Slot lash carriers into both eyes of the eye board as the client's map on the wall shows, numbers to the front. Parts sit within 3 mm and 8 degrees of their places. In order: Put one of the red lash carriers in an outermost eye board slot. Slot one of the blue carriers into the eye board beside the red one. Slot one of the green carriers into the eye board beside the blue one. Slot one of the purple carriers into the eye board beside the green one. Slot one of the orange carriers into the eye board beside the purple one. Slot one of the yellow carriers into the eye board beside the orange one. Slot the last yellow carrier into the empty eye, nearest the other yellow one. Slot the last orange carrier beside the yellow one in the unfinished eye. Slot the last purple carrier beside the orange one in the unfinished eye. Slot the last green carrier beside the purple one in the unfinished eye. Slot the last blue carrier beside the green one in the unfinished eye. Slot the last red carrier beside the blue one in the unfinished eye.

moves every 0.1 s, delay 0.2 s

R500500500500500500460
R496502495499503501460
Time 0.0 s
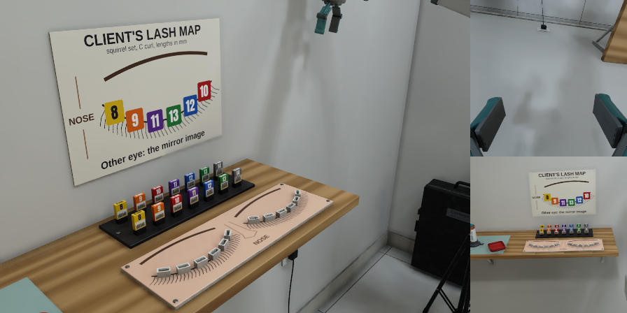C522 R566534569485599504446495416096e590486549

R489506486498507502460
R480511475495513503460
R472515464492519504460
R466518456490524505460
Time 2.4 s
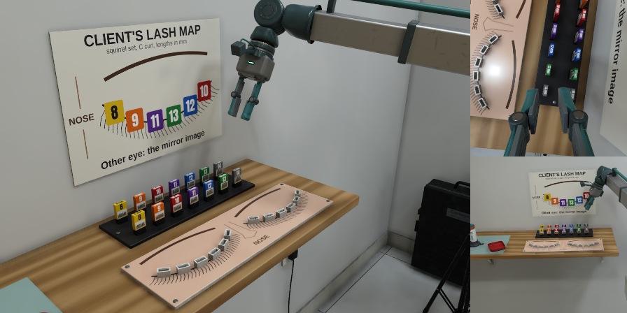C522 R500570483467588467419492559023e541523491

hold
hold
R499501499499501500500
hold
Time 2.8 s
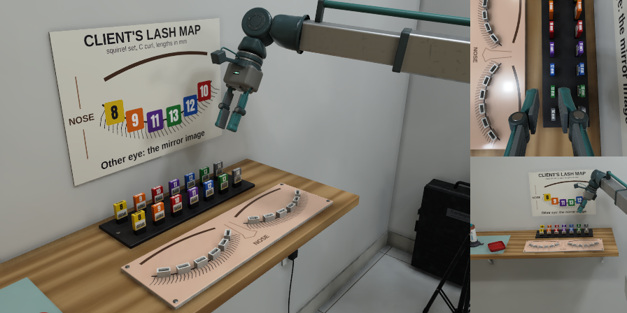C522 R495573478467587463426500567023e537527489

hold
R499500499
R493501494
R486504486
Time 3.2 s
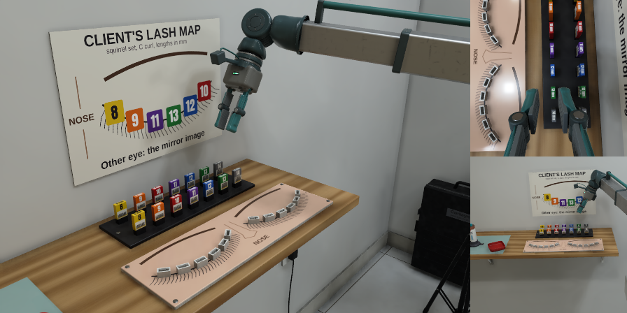C522 R495573478467587463426500567023e537527489

R476509477
R468513469
R461519463500501500500
R457525459
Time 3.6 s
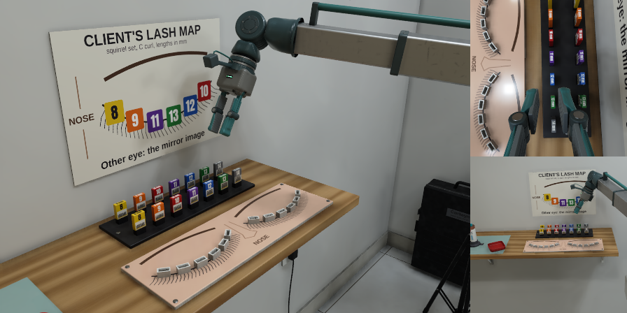C522 R489575472467587463426500567023e531529483

R457532458
R459536460
R466539466
R473539474
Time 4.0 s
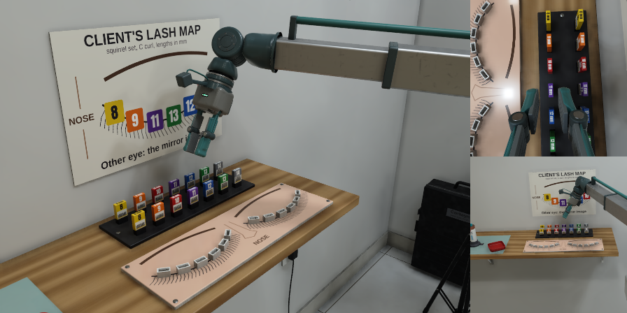C522 R475585459466587463427500568023e518536472

R482534483
R490528490
R496518496
hold
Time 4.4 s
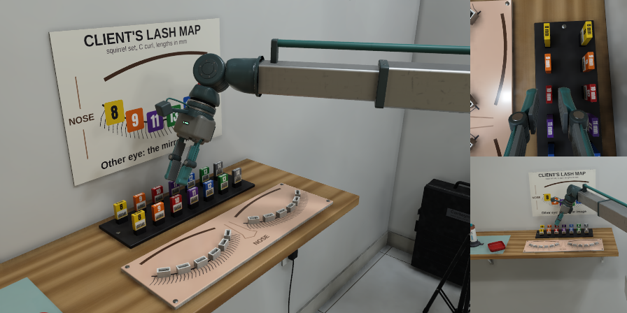C522 R468596452466587463427500568023e512547466

R500504500
hold
hold
hold
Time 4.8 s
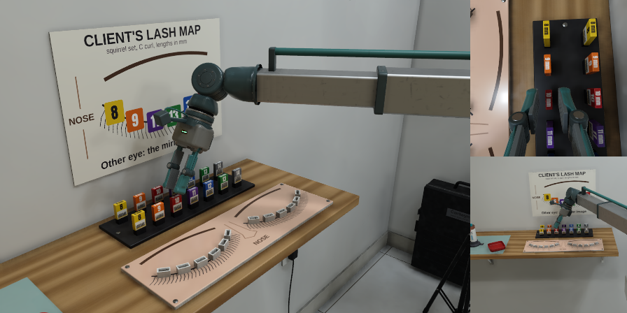C522 R468598451466587463427500568023e511549466

R500510500
R501519500
R501522500
R500518500
hold
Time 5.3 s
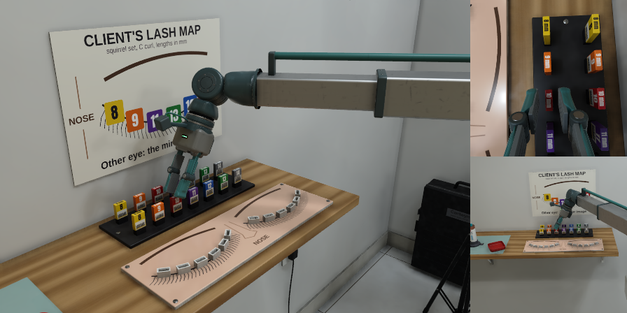C522 R468603451466587463427500568023e511553466

R500506500
hold
R500501500500500500477
hold
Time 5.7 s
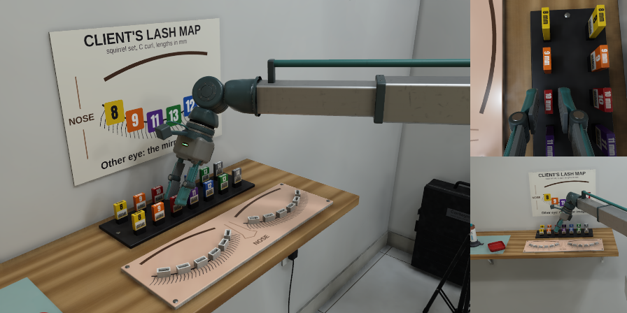C522 R468606451466587463427500568023e511555466

hold
hold
hold
hold
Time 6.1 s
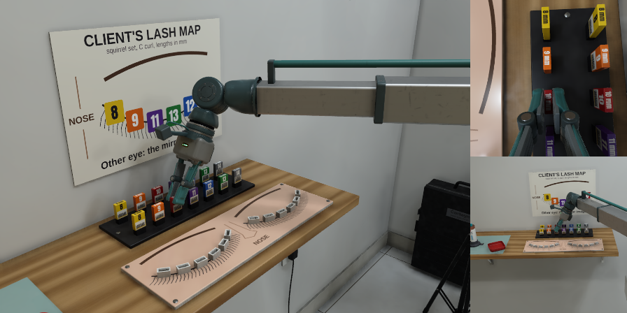C522 R468606451466587463427500568008e511555466

R500498500
R500491500
R502481500
R510471503500497500500
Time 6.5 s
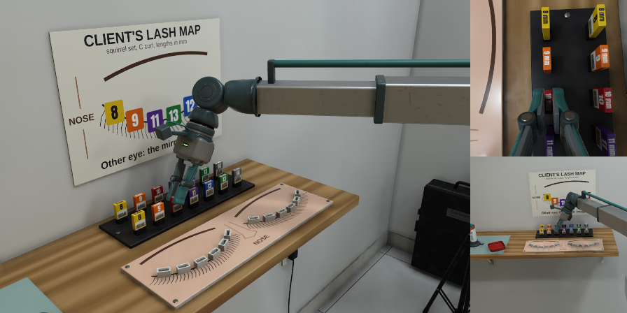C522 R468605451466587463427500568008e511555466

R520465506500493500500
R536467511500488500500
R550474515500483500500
R561483518500479500500
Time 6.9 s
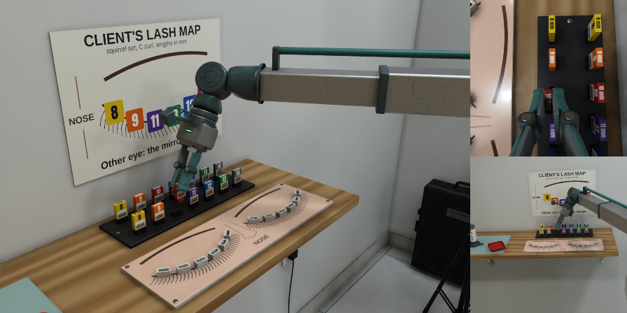C522 R473595453468587461423500564008e515546468

R565490520500477500500
R567496521500476500500
R567500520500476500500
R568504520500476499500
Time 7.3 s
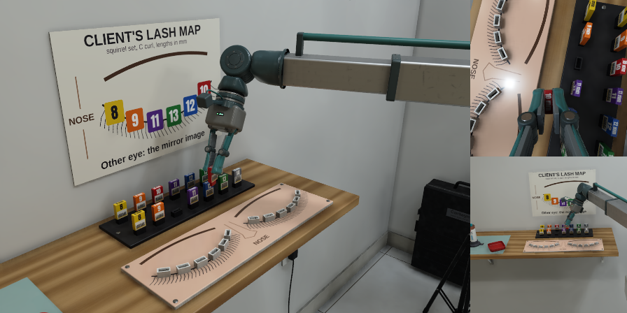C522 R493591459478587455410499544008e529542476

R568506520500477499500
R568510520500479499500
R566512520500483499500
R560515517500489500500
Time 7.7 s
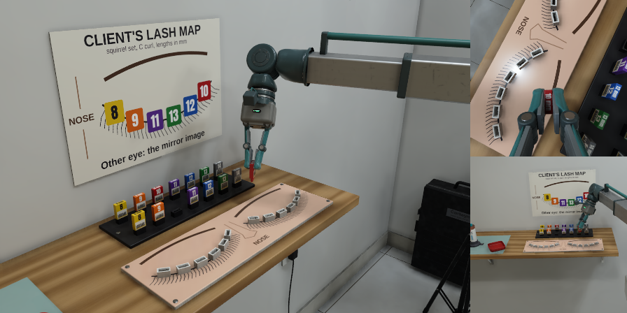C522 R515592466490587451402500520008e543544484

R551516514500494500500
R538516510
R526515506
R515511503
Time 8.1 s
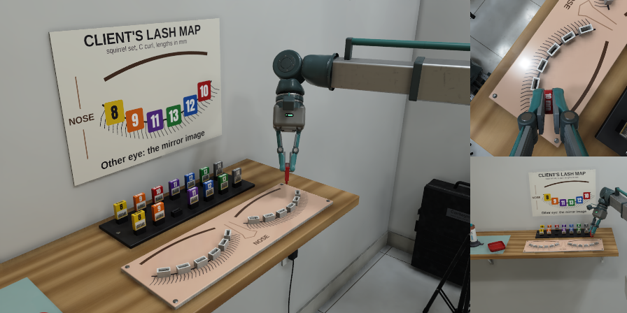C522 R532597471494587450401499510008e557548488

hold
hold
hold
hold
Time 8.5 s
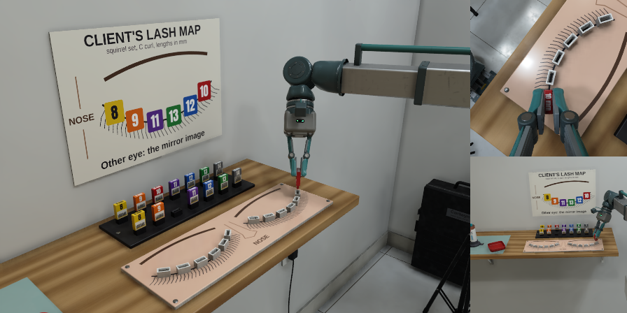C522 R536600472495587450400500510008e561550488

R500505501
R501509502
R501512502
R500512501
R500512500
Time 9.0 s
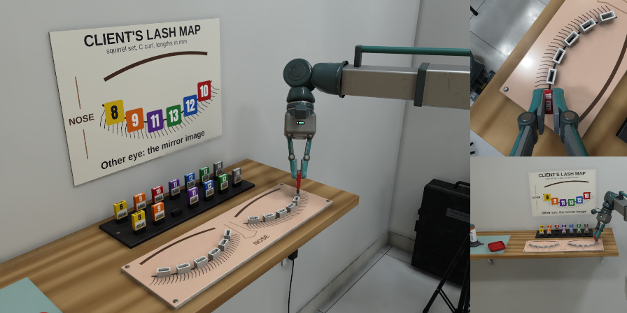C522 R536602472495587450400500510008e561552489

R500511500
hold
hold
hold
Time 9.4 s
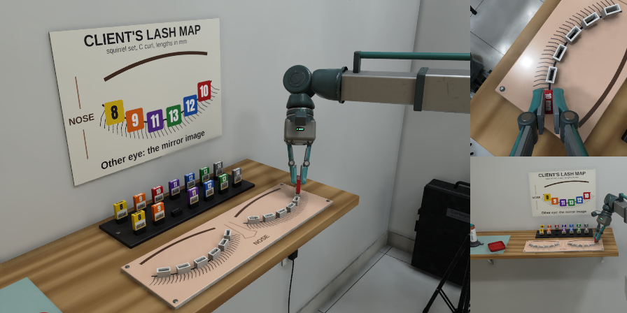C522 R536606472495587450400500510008e561555489

R500501500500500500515
hold
hold
R500501500
R500500500
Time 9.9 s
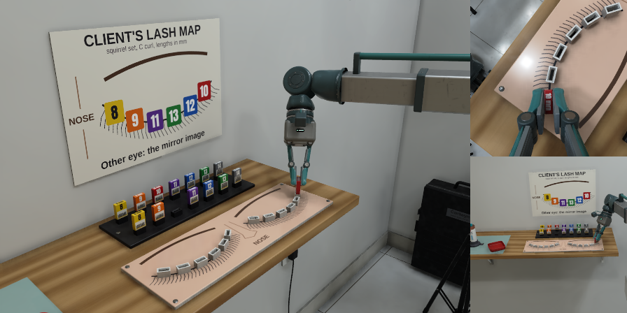C522 R536606472495587450400500510016e561555489

hold
R500498500
R500491500
R499481500
R494469500
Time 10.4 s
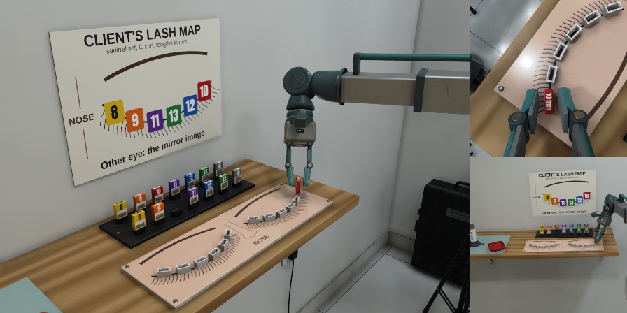C522 R536606472495587450400500510023e561555489

R487461499500501499500
R473460498500505499500
R459464497500510500500
R446474497500516500500
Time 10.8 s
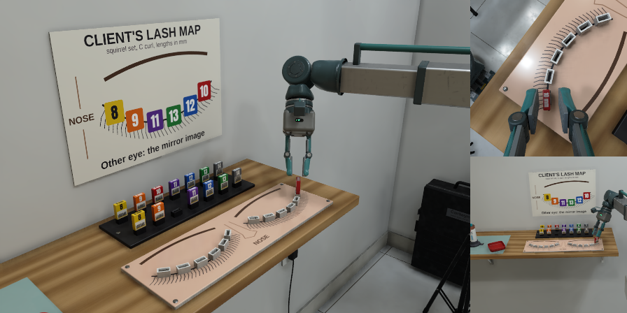C522 R534596472495587450401500510023e558545489

R438484497501521500500
R435494497501524500500
R434502496501526500500
R434509496500527500500
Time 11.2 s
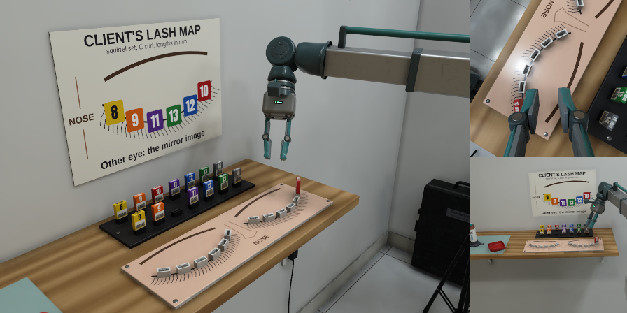C522 R517588471487587453404500528023e545539487

R436515497500526500500
R443519497500524500500
R452521498501521500500
R466521498501516501500
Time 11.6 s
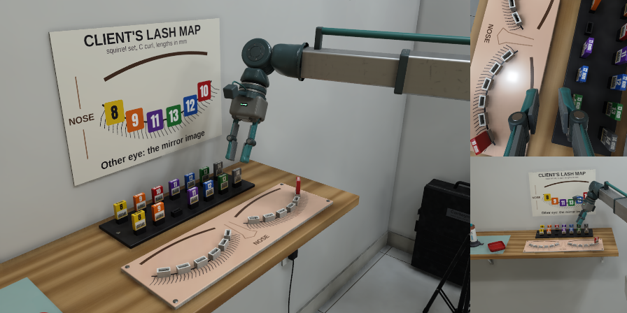C522 R496591470475587459416501554023e532542483

R478519499501510501500
R489513499
hold
R499503500500501500500
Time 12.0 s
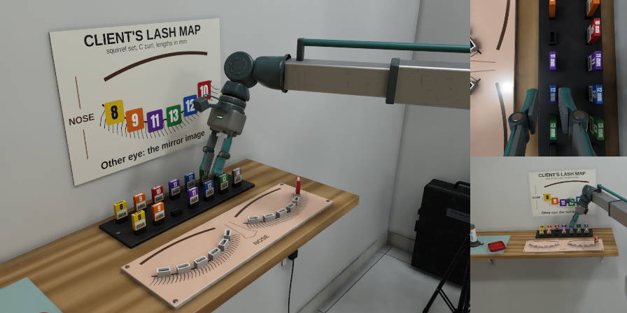C522 R485597469468588464426500567023e527548480

hold
hold
hold
R500510500
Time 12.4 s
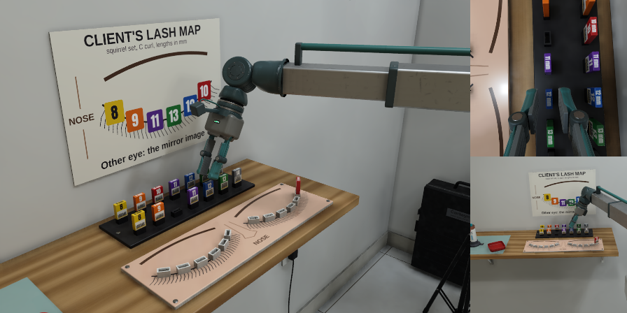C522 R484598469467588465427500568023e527548480

R500518500
R500522500
R500518500
R500511500
hold
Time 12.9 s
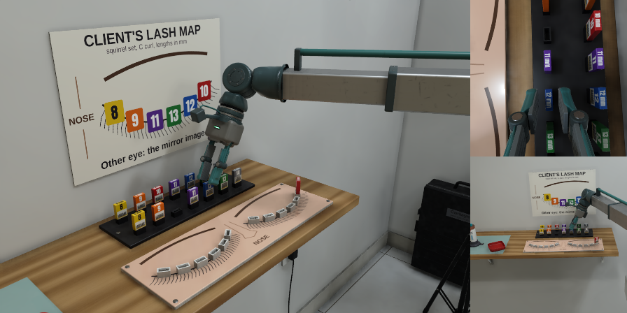C522 R484603469467588465427500568023e527553480

hold
R500500500500500500477
R500500500
hold
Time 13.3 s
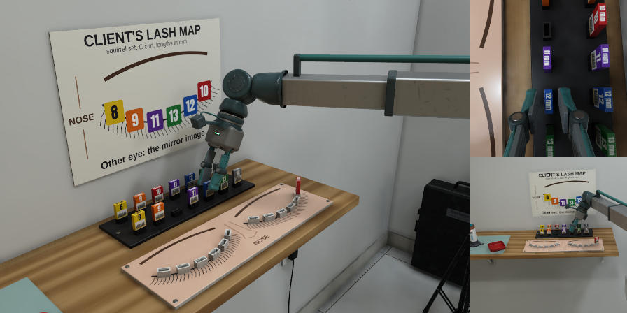C522 R484605469467588465427500568023e527555480

hold
hold
hold
R500499500
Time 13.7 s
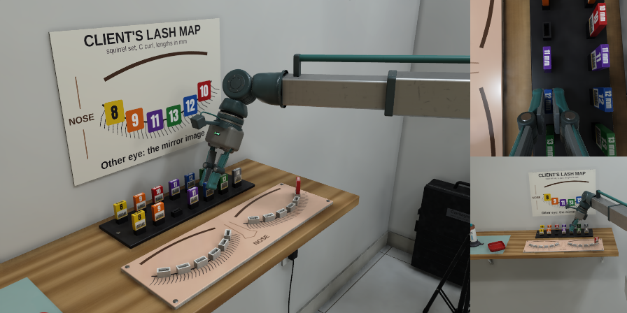C522 R484605469467588465427500568008e527555480

R500491500
R502482500
R512474499500497500500
R526471497500493500500
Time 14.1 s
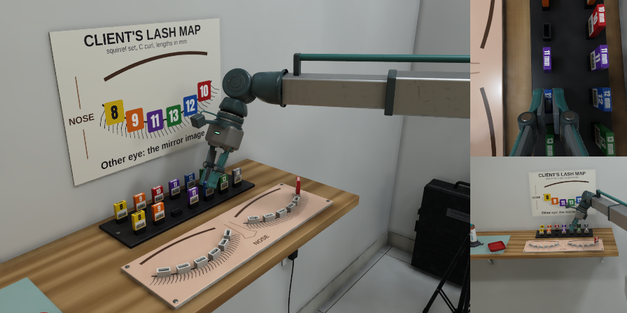C522 R484603469467588465427500568008e527553480

R543474496500488500500
R557481494500484500500
R565489493500481500500
R569495492500480500500
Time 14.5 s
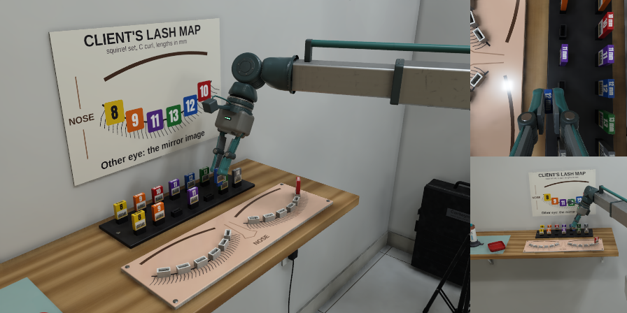C522 R496595468471588462420500560008e535545481

R570500492500480500500
R569505493500481499500
R562509493499486499500
R553513493
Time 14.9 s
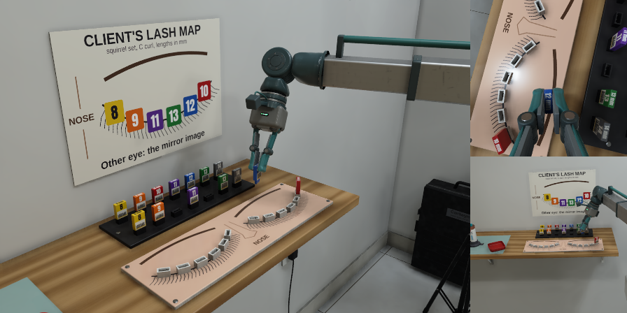C522 R518594466479588457409499542008e552545480

R539514494
R527515496500499500500
R515511498
hold
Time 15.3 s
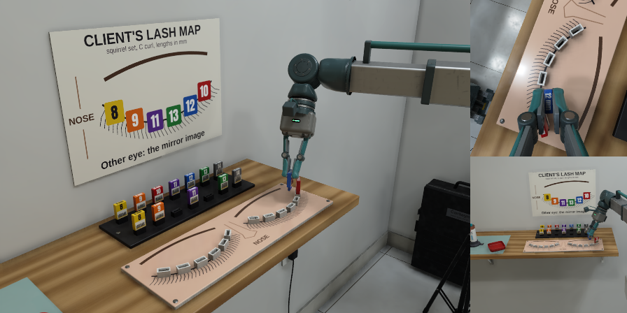C522 R532598464483587454406500535008e565549479

hold
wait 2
R500504499
R501508500
R501512500
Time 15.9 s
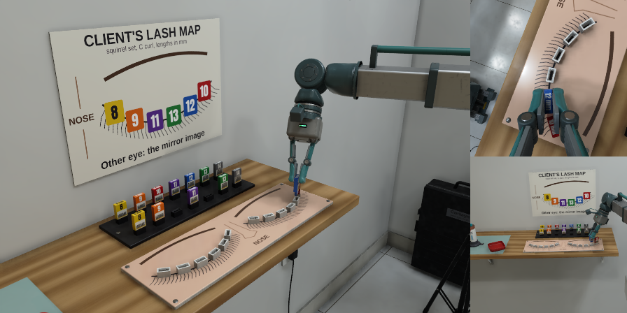C522 R534600464483588455406500535008e566550479

R500512500
R500512500
R500511500
R500508500
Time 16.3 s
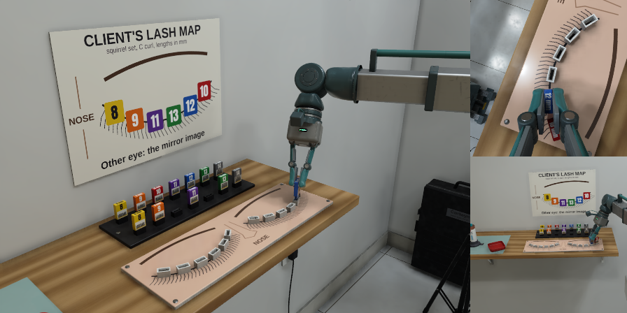C522 R534603464483587455406500535008e566553479

hold
hold
R500502500500500500514
hold
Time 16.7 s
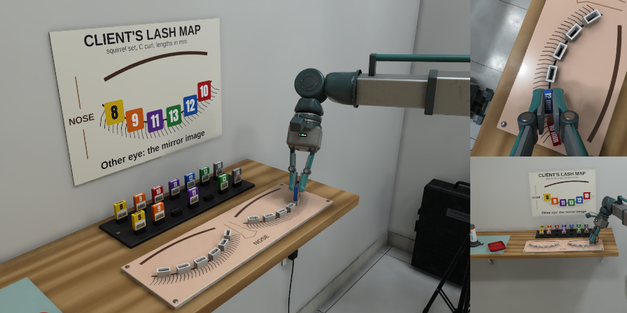C522 R534605464483587455406500535008e566555479

hold
hold
hold
hold
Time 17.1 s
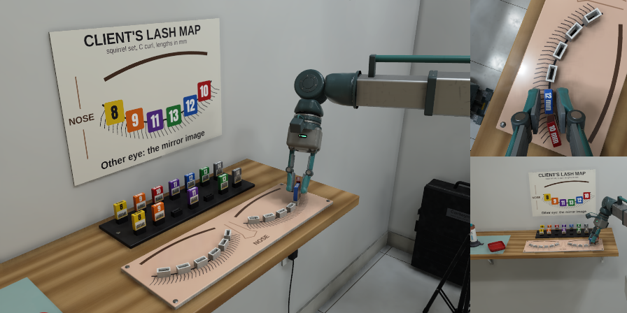C522 R534606464483587455406500535022e567555479

R500498500
R500490500
R499480500
R494467502
R486458504
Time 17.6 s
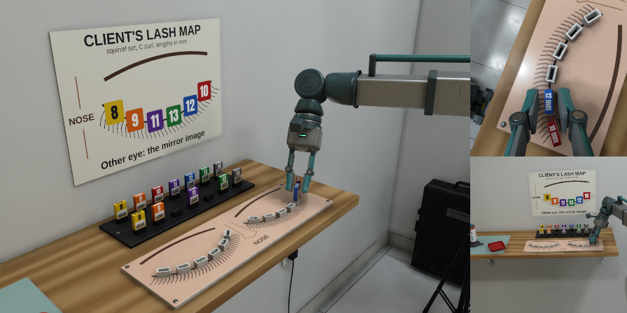C522 R534604464483587455406500535022e567553479

R471458510500503500500
R457464515500506500500
R444477519500512499500
R438490521500517499500
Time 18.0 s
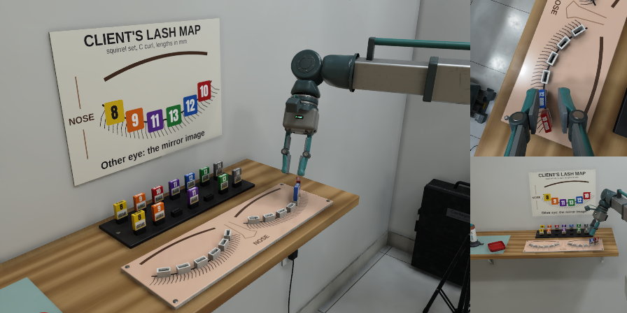C522 R529592466482588455407500536022e560542481

R435502522500520500500
R436511522501521500500
R443519520501520500500
R452523517501517500500
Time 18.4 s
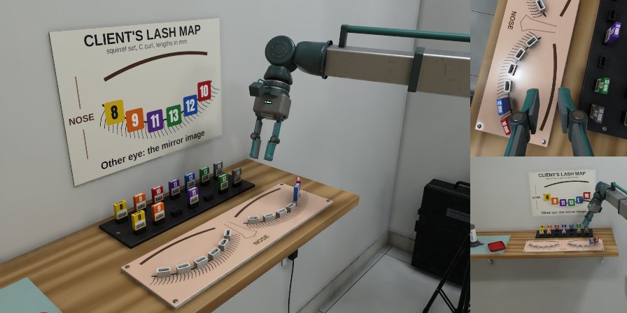C522 R509589472475588459415501552022e544540485

R466523512500512501500
R478521508500508501500
R489514504
hold
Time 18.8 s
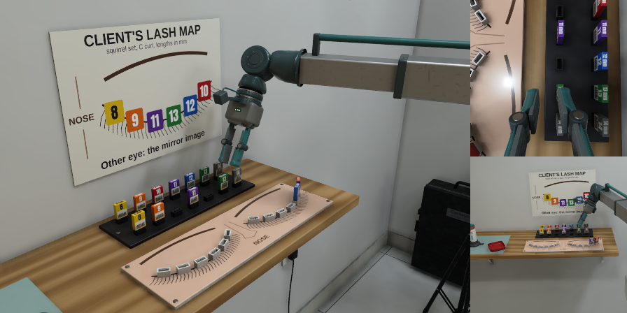C522 R495596477469588464425500566022e535546488

hold
hold
hold
R499510500
